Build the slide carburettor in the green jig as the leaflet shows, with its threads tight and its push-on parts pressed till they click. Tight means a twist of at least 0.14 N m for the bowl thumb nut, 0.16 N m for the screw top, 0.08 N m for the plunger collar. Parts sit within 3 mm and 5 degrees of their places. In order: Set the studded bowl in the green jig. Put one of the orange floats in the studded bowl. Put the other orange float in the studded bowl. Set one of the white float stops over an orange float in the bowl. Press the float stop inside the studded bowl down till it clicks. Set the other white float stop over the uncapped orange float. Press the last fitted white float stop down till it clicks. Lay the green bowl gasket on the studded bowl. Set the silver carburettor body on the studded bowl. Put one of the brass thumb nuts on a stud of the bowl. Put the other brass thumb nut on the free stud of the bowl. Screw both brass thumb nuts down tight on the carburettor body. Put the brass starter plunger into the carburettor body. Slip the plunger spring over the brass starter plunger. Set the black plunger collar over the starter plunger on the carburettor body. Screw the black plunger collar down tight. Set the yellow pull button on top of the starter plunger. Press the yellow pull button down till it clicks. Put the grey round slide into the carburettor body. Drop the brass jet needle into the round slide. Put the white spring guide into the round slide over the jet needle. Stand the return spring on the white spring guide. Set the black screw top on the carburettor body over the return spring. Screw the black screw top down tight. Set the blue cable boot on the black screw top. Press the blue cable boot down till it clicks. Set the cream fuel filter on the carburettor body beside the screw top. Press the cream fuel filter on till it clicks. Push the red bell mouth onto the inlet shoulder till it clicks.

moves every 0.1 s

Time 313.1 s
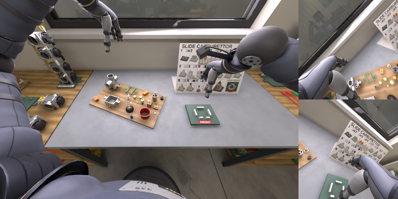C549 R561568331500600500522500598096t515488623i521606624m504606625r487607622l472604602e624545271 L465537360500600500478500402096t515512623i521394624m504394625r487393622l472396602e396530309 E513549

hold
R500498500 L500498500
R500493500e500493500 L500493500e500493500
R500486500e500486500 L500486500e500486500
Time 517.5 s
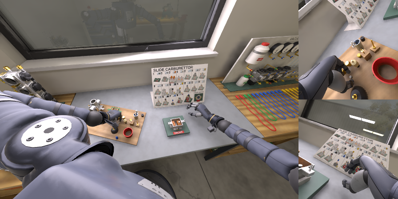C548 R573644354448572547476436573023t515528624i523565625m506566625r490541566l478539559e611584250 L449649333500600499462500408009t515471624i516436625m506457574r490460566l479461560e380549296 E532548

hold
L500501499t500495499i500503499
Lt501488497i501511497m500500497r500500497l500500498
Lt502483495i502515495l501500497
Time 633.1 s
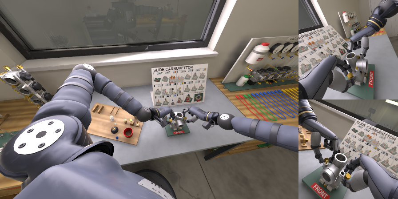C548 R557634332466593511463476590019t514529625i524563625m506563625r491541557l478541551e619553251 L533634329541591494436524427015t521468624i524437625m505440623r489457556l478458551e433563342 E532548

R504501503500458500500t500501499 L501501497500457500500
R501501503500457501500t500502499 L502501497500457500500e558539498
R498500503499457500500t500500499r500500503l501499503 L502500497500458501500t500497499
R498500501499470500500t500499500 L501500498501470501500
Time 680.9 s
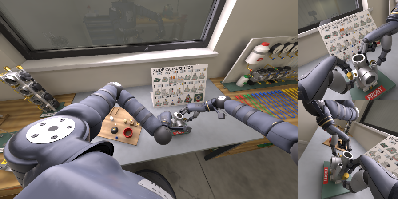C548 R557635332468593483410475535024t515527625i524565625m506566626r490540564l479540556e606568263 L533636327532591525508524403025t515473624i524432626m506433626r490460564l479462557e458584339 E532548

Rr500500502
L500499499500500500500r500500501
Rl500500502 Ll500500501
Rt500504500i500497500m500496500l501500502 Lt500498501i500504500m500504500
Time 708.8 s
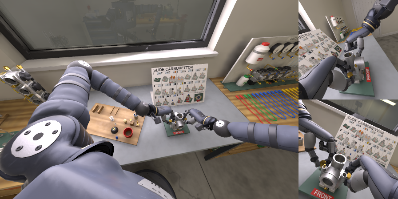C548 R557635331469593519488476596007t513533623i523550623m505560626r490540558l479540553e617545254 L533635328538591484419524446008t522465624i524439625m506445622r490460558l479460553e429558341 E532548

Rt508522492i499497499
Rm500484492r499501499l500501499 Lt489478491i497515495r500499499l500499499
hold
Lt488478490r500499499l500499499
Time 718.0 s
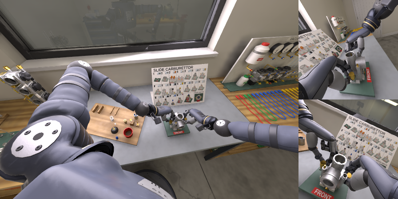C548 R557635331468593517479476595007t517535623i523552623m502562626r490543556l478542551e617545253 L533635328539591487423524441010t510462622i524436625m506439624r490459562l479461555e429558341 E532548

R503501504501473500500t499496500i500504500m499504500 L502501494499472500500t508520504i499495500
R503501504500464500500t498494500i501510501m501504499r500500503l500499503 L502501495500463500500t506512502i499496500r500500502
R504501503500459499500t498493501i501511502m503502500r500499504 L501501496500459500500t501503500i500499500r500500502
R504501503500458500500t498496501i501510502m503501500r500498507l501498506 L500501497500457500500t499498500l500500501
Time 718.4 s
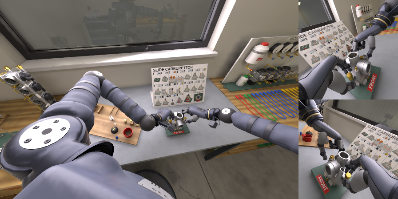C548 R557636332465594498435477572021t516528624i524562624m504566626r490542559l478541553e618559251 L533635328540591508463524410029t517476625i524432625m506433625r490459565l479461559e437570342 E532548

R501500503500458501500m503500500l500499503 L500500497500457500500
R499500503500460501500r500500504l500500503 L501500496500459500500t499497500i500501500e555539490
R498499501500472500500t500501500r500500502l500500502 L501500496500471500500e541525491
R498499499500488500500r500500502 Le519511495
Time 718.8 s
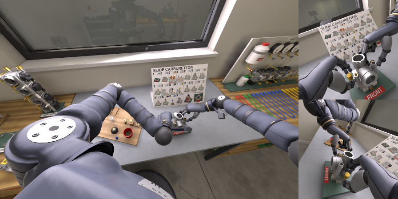C548 R558636332468593482409476534023t515528624i524565625m506566625r490541564l478540558e606568263 L533636327532591525508524403025t516473625i524433625m506433625r490459566l479461560e457585339 E532548

Ri500501501
Rr500500502l501500501 L499499498500499500500
L500500499
Rt500502500i501500501m500498500l501499501 Lt499498500i500501500m500501500
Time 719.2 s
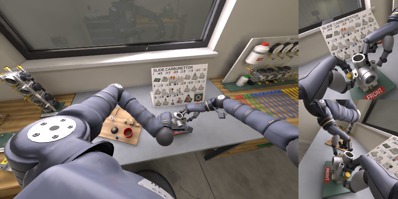C548 R558636332468593482409476534022t515528624i523564625m506566625r490541566l479540559e605568264 L533636327532591526510524403025t516473625i524433625m506433625r490459566l479461560e458586339 E532548

R499501500500497500500t500505500i501495500m500495500 L500500500500497500500t499495500i500505500m500504500
R499501500500494500500t500505500 L500500499500494500500t500495500
R499500500500492500500t500505500i500493500m500495500 L500500499500492500500t500495500i500505500m500505500
R500500501500491500500t500500499i500494500m500495500 L502500498500492500500t500495500i500505500m500505500e515502498
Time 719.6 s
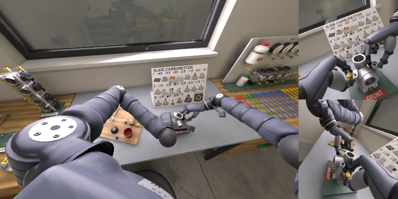C548 R558636332470593480406475525014t515531625i524559626m506561626r490541566l479539559e602569266 L533636327530591528518524405016t515468625i524438626m506438625r490459566l479461560e461588338 E532548

R500500501500491500500t500499500i499494500m500499500 L505501494499493500500t500500499i499500500m500505500e536471509
R500500501500493499500t500508498i499496498m500497498r500500499 L501500499500493500500t500498499i499502499m500501499e550440515
R501500500500498500500t501520495i498493497m500494497r500500497l500501498 L498499503t501490496i498508497m499506497r500500498l500499499e534449511
R502500499500505500500t502527491i498491496m500491496l500500497 L498499502500504501500t502480493i498512496m499510495r500500497l501500497e507474506
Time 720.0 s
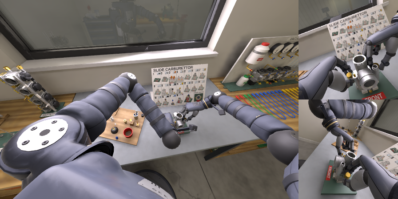C548 R557636332471593478405475519011t515533625i524557626m506560625r490541565l479539558e597570269 L533636327528591531525524406013t515466624i523439625m506439625r490459565l478461559e475572342 E532548

R501500498500517500500t501520493i498491496m500492496r500500497 L498500501500517501500t503477492e482488507
R500499498500528500500i498490496m499490495r500500497l501501498 L497500502500528500500t502483494i499509497m500507497r500500497l501499497e459492509
R500499497500534500500t502521492i497489495m499488494r500500497l501501498 L497499502500534500500t501481493i499511496m500508497r500500497l501499497e441496507
R500499497500535500500t504522492m499487494r500500497l501501498 L499499502500535500500t500480492i498512496m500509497e436494504
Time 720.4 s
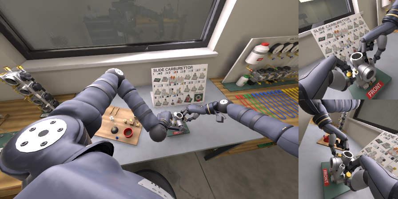C548 R558636332466593488417476550010t512534624i524556625m506561626r490541562l479540555e611566258 L533636327536591520492524403010t518464624i524439625m506440624r490459562l479460556e461568345 E532548

R500499498500535500500t507525491i497490496m500485493r500500497l500500498 L499499502500535500500t499477491i498513496m500509497r500500497l500500498
R500499499501536500500l500500498 L499499502500536499500t497477490m500507497l500500498e442484496
R500499499501536500500t511524491m499483492r500501497l500500498 L500499501500536499500t495477490i498514495m500506498r500499497l500500498e444488492
R498499499501535501500t513524491i499494498m498482491l500501498 L500499502500536499500t493478490r500499497l500499498
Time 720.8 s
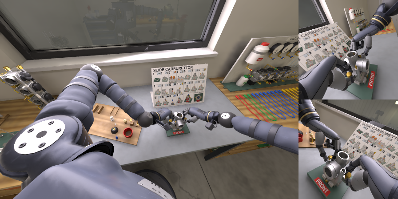C548 R557636331465593508457477587008t507535623i522552624m508562626r490541558l479540553e620556249 L533636328541591498441524423007t523463623i524439626m505444622r490459558l479460553e437563343 E532548

R498499499501534501500 L500498501499535500500
R500499500501530500500t517524490i499496498m497481490r499501498l500501499e486470518 L500498501499531500500t489478491m501501501r500499498l500499499
R501499500500518499500t516525490i500498499 L501498500499518499500
R501499501500507499500 L500499498499507499500t487479490i497515494m501499502r499499499l500499499
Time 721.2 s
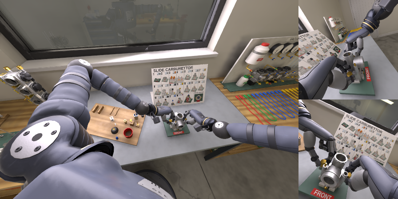C548 R558637330470593519489476597006t509536623i523551623m505562626r490542556l478541551e616545254 L533636328537591484418524448005t524462623i525437626m505445622r490458556l478459551e429556341 E532548

hold
Rt516523491r500501500 Lt485480490i497517494
Rt510516494i499498499m501487494 L501500497500500500500t490486494i498512496
R501499503500498500500t495503499i500499500m501496499r500500499 L501500497500498500500t497496499i499504499m500500501
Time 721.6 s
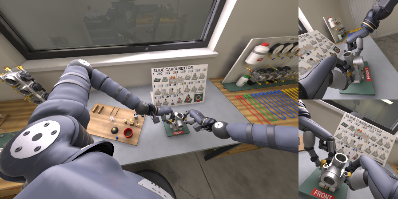C548 R557637330470593520489476597004t518538623i524551623m504562626r490543556l478542551e616544255 L533636329537591484418525448006t524462623i525437626m505445622r489458556l478458551e429557341 E532548

R501499503500495500500t491497500i500501500m500501500r500499500 L501500496499495500500t500501500i500499500m500499500
R501499503501488500500t492496500i500503500m500502500 L501500496499488500500t500502500i500498500m500497500
R501499504501480500500t494495500i500504500m500502499 L501500497499480500500t499503500i500497500m500496500
R502500504500470500500t496496499i500506500m500504499 L502500496500470500500t499505500i499497500m500495501r500500501l500501501e512531500
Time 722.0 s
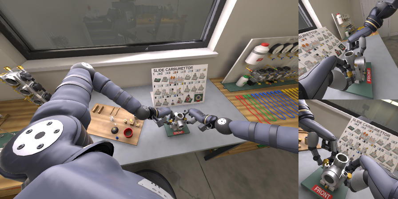C548 R557636331467593515473476593012t511532624i524554623m504565626r490542556l478541551e619549252 L533636328540591490428524435011t524464623i525434626m505443622r489458556l478458551e430560342 E532548

R503501504500462500500t501495500i500510501m501503499r500499502l501498503 L502500496500462500500t495508500i499497499m501490502r500500502l501502503e526539501
R504501503500458500500t503496501i500509502m502501500r500499506l500498505 L500501496500458500500t493507501i499500499m501489503r501502506l501502506e541541501
R503501503500457500500t505496501i500507502m502499500r500499505l500499504 L501500497500457500500m502490503l500500504e552540499
R500500503500459501500t503499501l500500502 L501500497500458500500t496502501m501499502r500503504l500500502
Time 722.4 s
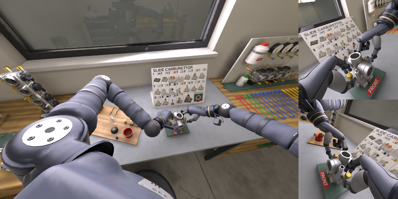C548 R558636332465593491422476557024t514526624i524564625m506567626r490540561l478540556e615564254 L533636327538591515481524405027t517473625i524432625m506430625r490460561l478460556e444576342 E532548

R499500503500463501500t502501500i500502500r500500502l501500502 L500501497500462500500t498501500i500501500r500501503l500500502e552536490
R499499501500477500500r500500502 L499501497500475500500t498500500m500503500
R499499499500491500500r500500502 Lr500500502
Rr500500502l500500502 L499499499r500500502l500500502
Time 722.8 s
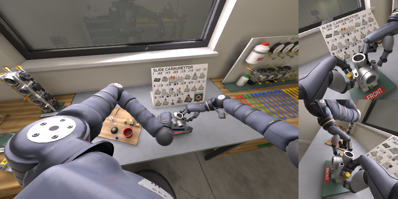C548 R558636332468593482409475534023t515527624i523564625m506566626r490540564l479539557e605568263 L533636327532591525510524403025t515473625i524433625m506433626r490461564l478460558e458585339 E532548

Ri501502501r500500502
Ri501503501r500500502l500500502 Lr500499501
R499500500 Lr500499501l501501501
R499500500500498500500t500505500i500495500m500495500 L500500500500498500500t500494500i500505500m500506500
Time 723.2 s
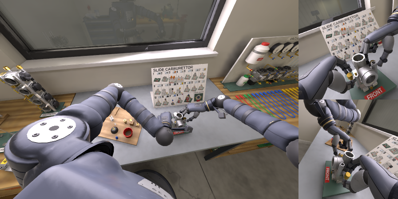C548 R558636332468593482409475534023t515528624i524565626m506566626r490540566l478539559e605568263 L533635327532591526510524403025t515473625i524433625m506433626r490460566l478461559e458585339 E532548

R499500500500494500500 L500500499500494500500
R499500500500492499500t500505500i500494500m500494500 L500500499500492501500i500505500m500506500
R499500501500491499500t500502500i500494500m500494500 L502500499500491500500t500495500i500505500m500506500e515504497
R500501501500491500500t500499500i500494500m500499500 L505501495499492499500t500499500i500501500m500506500e535474507
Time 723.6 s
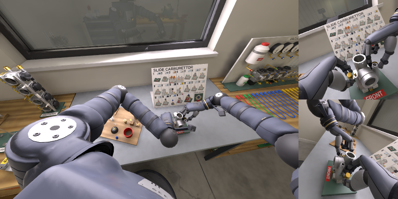C548 R558636332471593479406476522014t515531625i524558626m506560626r490540566l478539559e601569267 L534636327529591529521523405014t515467625i524438626m506439627r490460566l479461560e463587338 E532548

R500501500500492500500i500494499m500500499 L502501498500493500500t501497499i499502499m500502499e549443514
R501500499500497500500t500508498i499497499m500496498 L499499502501497501500t501489496i498507497m499508496r500500498l500500499e534451510
R501500499500505500500t501518495i498494497m500492497r500500498l501500498 L499499502500504501500t502480492i498512496m499512494r500500497l500500497e508474506
R501500499500518500500t502526491i497490495m500488495r500500497 L498499502500517501500t502477492l501500497e482487507
